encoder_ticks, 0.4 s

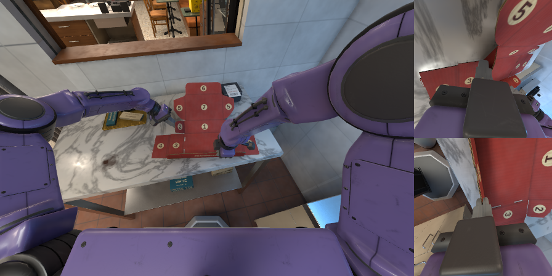R joints 151 -13 23 122 16 -16 -74, 421 -58 66, 18 15 -97, 98 5 19, 3. L joints 111 33 38 76 -3 -56 19, 594 167 57, 3 -55 -83, 5 -83 56, 0. Torso joints 807. Base. Head 0 55. Camera 120 1 612, 57 0 -82, 0 -100 0
3769,1900,2311,3437,2230,1866,1201,3,3316,2420,2477,2917,2014,1410,2267,0,807,0,0,2048,2048,2675

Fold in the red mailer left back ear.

3762,1904,2309,3431,2226,1856,1196,0,3419,2183,2373,2916,1933,1381,2520,0,806,0,0,2048,2047,2675
